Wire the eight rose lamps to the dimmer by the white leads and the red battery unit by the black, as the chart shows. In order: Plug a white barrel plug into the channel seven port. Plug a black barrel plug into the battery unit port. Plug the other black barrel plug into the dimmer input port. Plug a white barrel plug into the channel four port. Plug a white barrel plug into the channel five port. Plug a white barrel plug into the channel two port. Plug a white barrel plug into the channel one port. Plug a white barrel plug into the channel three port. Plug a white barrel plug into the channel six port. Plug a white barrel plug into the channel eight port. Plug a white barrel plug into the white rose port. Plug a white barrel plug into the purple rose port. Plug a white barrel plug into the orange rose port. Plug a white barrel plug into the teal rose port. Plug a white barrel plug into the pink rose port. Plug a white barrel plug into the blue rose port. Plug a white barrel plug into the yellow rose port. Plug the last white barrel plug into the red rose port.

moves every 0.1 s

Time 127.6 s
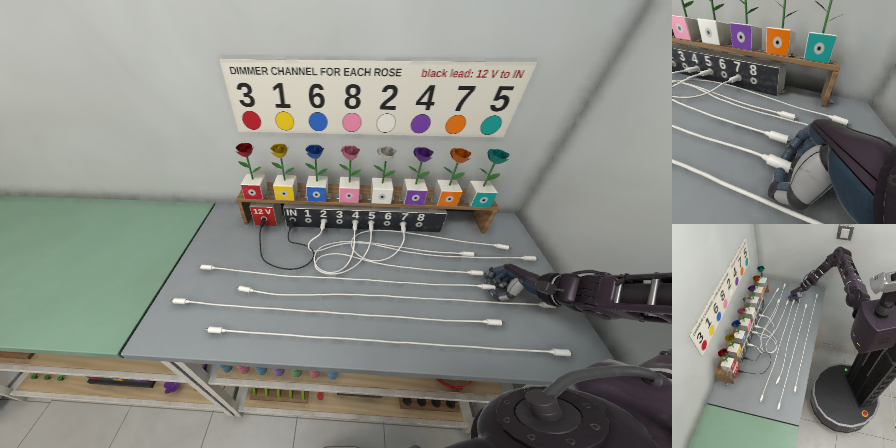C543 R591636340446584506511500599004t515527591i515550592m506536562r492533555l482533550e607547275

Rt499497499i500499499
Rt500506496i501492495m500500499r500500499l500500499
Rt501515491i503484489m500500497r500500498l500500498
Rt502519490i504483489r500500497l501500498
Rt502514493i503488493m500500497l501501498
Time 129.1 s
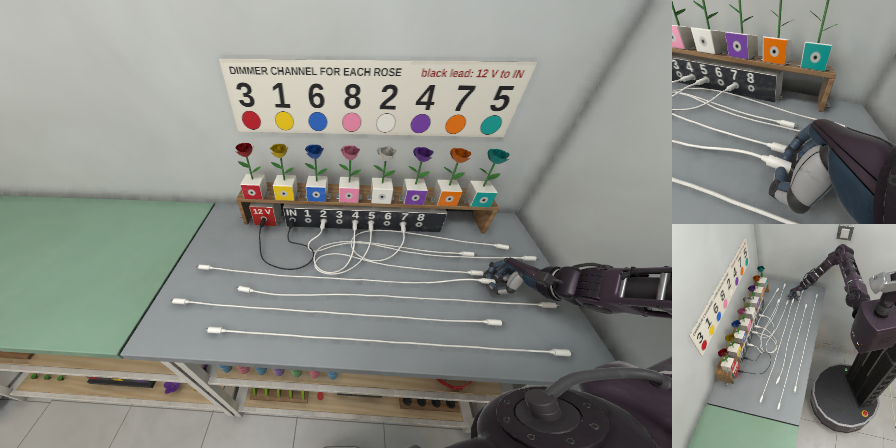C543 R589630341446583509519502598003t515528590i515548591m506538553r492534548l482534543e607543273

R483480507495517503500t501507497l500501499
R485481508495517503500t501508496i501492496
R491481509495518503500t502510495i502491495r500501499
R499480510495518503500t501511495i502490494
R506481511495518503500t502512494i503489493r500501500
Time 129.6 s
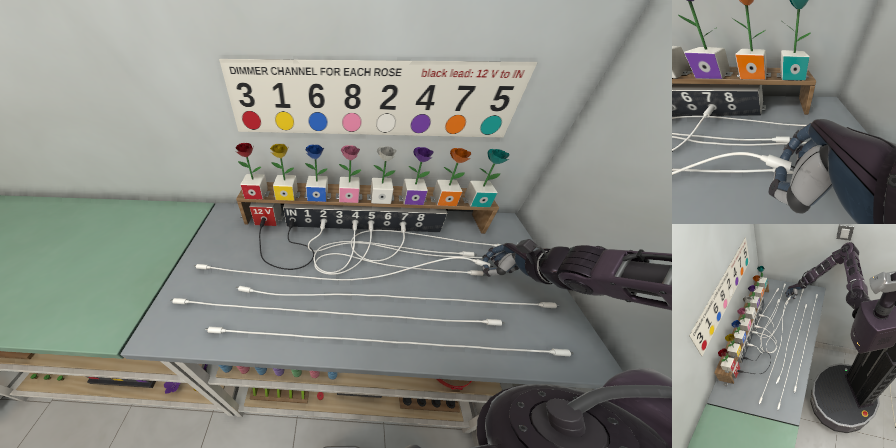C543 R585620346445582519548512587002t515528590i517548591m506538553r492536547l482535542e608541266

R511483512496517503500t502514493i502487492
R514485512496517503500t502513493i502488492
R516485511495518503500t501510496i502490496e497491505
R517486510495518503500t501506498i501494498e497492506
R517487510496517503500e498496505
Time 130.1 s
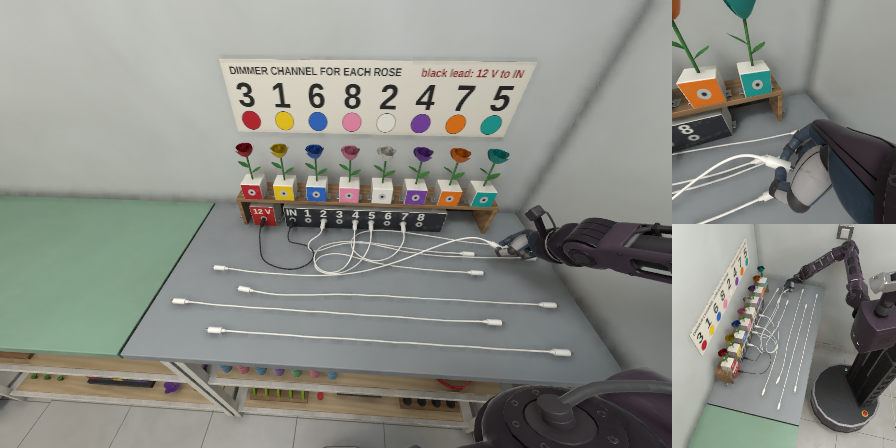C543 R593613352448580528571522567003t515528590i516548592m506538553r491536547l482535542e608537266

R510492507497511502500e500500501
R504496503t501506498i501494497
Rt501505498i501495497
hold
hold
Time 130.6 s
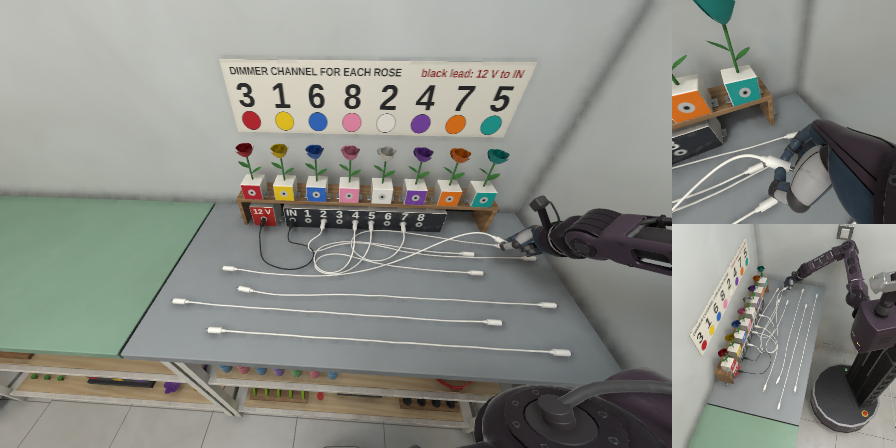C543 R595611353449580530575525561003t515528590i515548592m506538553r491536547l482535542e607537267

Rm500499501l500500501
hold
R498500499
hold
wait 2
B501502500
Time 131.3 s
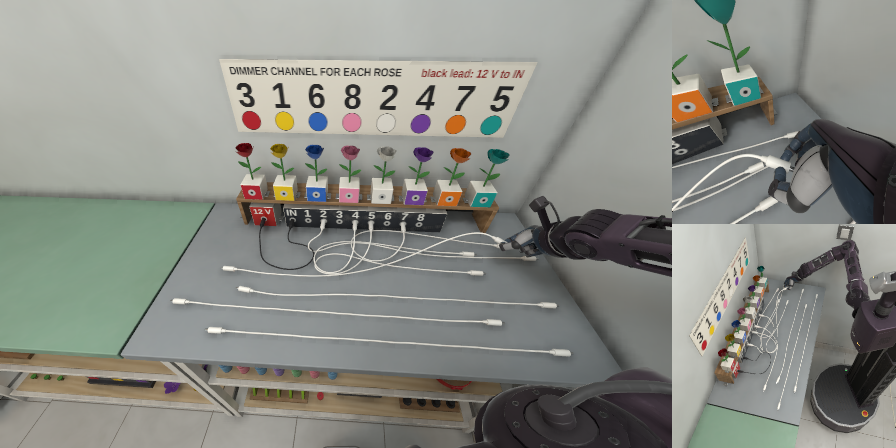C543 R595611353449580530575525562003t515528590i515548592m506537553r491536547l481535543e607537266

B504507500
B507514500
B511522500
B515530500
B518536500
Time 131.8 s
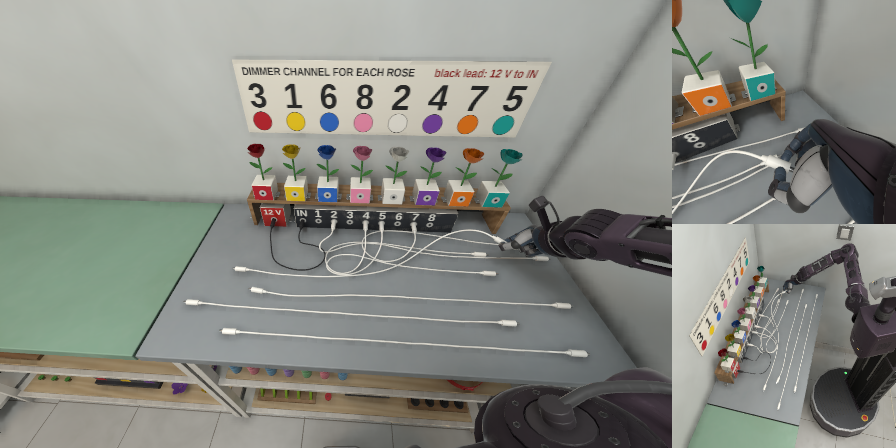C543 R595611353449580530575525562003t515528590i515548592m506537553r491536547l481535543e607537266

B521543500
B524548501
B527553501
B529556500
B530560500
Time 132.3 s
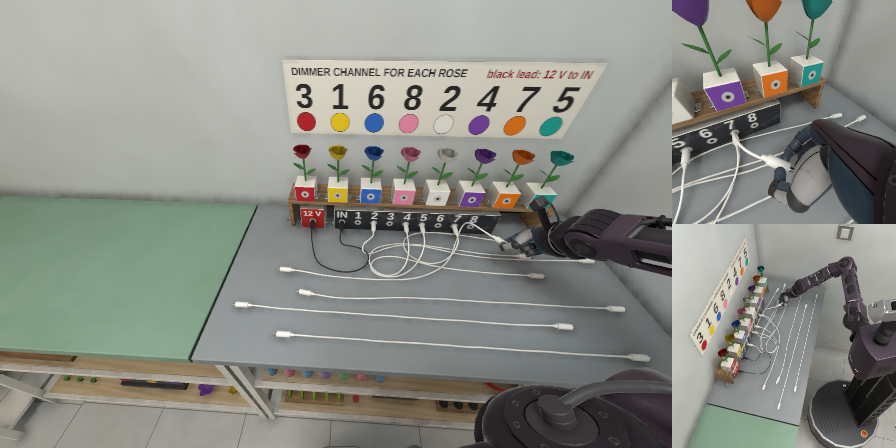C543 R595611353449580530575525562003t516528590i515548592m506537553r491536547l481535543e607537266

B531562500
B532562500
B532563500
B531562501
B530560501
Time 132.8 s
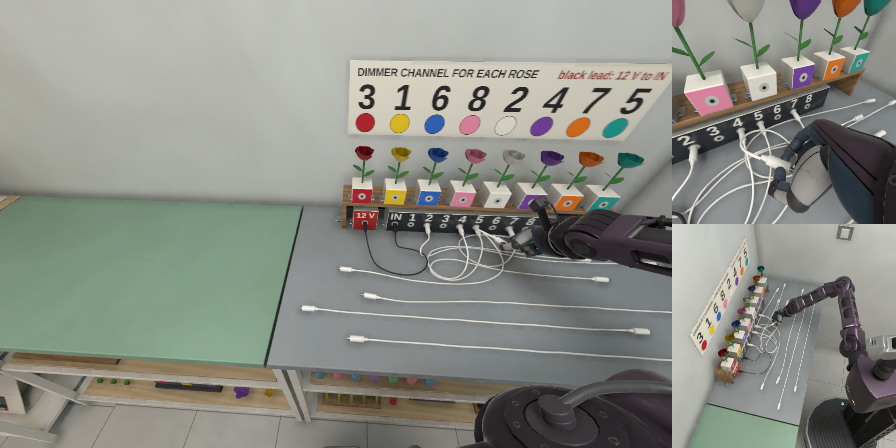C543 R595611353449580530575524562003t516528590i515548592m506537553r491536547l481535543e608537266

B529558500
B528554500
B525549500
B522544500
B519538500
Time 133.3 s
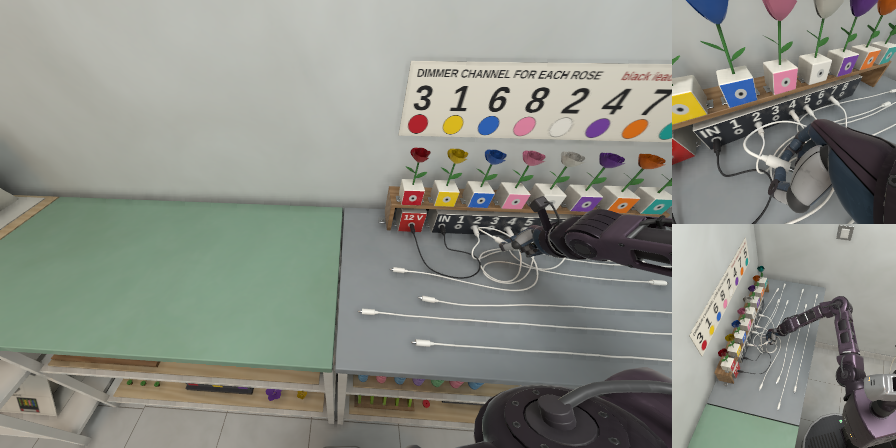C543 R596611353449580530575524562003t516528590i515548592m506537553r491536547l481535543e608537266

B516531500
B512524500
B508517501
B505510500
hold
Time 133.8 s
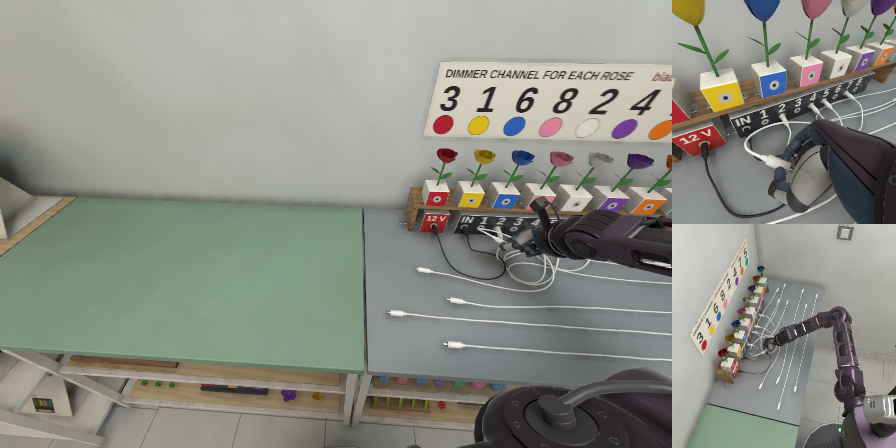C543 R596611353449580530575524562003t516528590i515548592m506537553r491536547l481535543e608537267

hold
hold
hold
hold
hold
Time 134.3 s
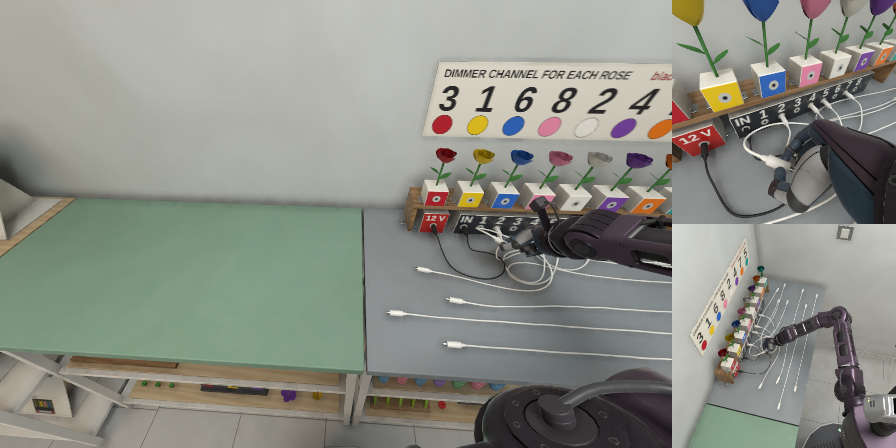C543 R595611353449580530575525562003t516528590i515548592m506537553r491536547l481535543e608537266

hold
hold
hold
R505506504498507501500
R510511509496513502500
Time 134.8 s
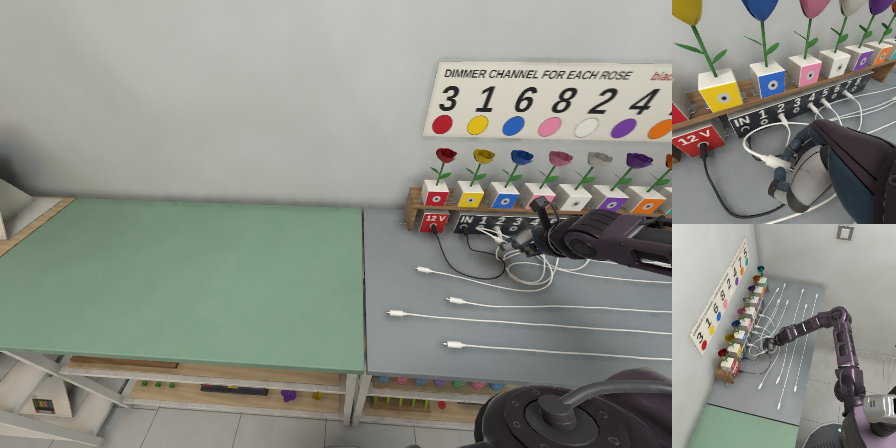C543 R596612353449580531576525559003t516528590i515548592m506537553r491536547l481535543e608538267

R513515512495517503500
R513515513495518503500
R512515513496518503500
R510514514496517502500i501494496m500500499
R507515516495517502500t500505499
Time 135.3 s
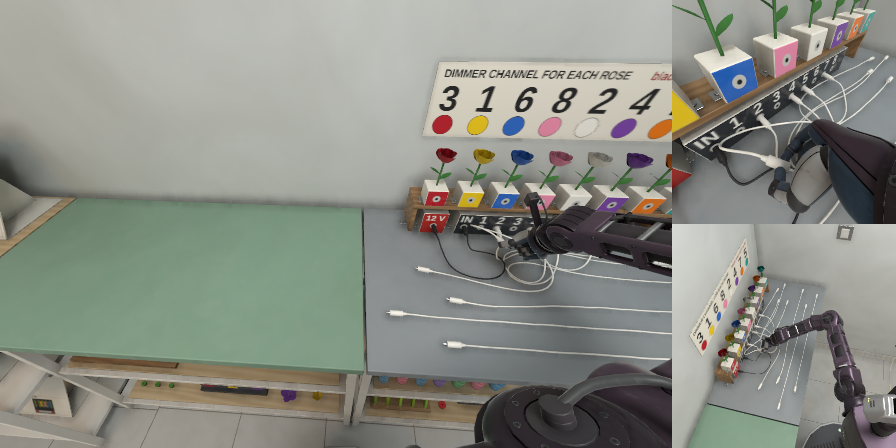C543 R603620360455580539588534532003t516528590i515548592m506537553r491536547l481535543e607545275

R505515517495518503500
R500515518495518503500t500506498l500500499
R496513519495518502500i501495497
R492512520495517502500
R491511520496516502500
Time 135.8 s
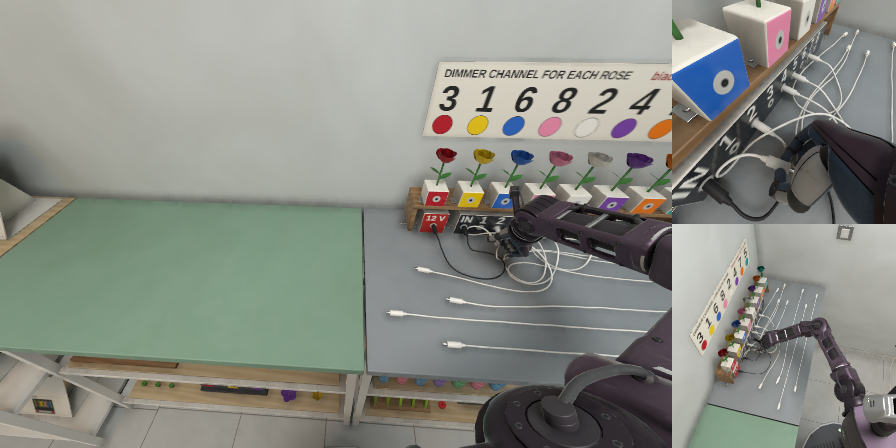C543 R603627369464582544592540501003t515527591i516547591m506537553r491536547l481535542e602556287

R492509520497513502500
R494506519498509501500i501494498
R497503513t501508496i501493497
R498501506500501500500t501509496i502492496
Rt501510495i502490495
